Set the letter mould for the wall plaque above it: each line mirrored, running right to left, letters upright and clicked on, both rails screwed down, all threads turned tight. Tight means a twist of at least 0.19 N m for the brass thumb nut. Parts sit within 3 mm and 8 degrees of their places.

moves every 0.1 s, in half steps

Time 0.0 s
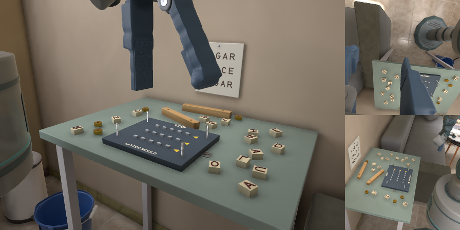C519 R490519334500600500426500567090e432383354

R497498500
B499499503
B498496510
B496491520
B494486531
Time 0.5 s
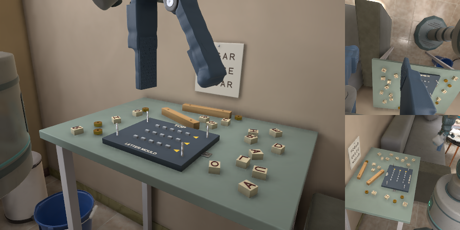C519 R492519336500600500424500564090e433383354

B492482541
B490478550
B489473559
B487470567
B486467573
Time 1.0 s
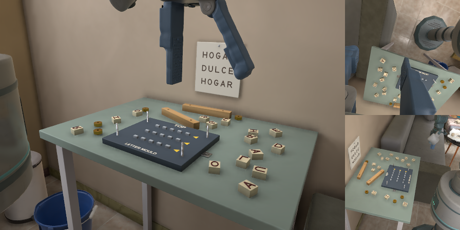C519 R502520346500600500412500548090e440383353

B485465578
B485463582
B485461585
B485461587
B485461587
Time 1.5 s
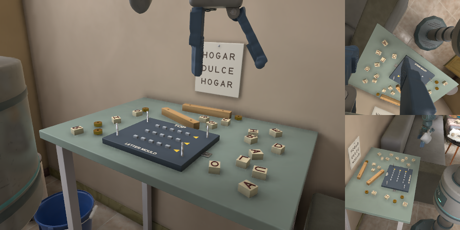C519 R513520366500600499402500521090e451383354

B485462586
B485462583
B485464579
B486467573
B488470567
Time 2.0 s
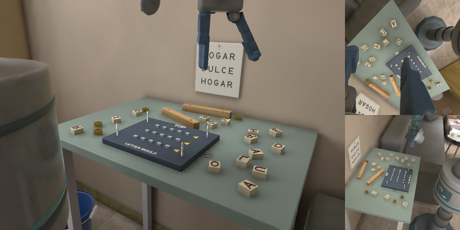C519 R517520386500600499400500493090e461383358

B489473560
B490477552
B492482542
B494486532
B496491521
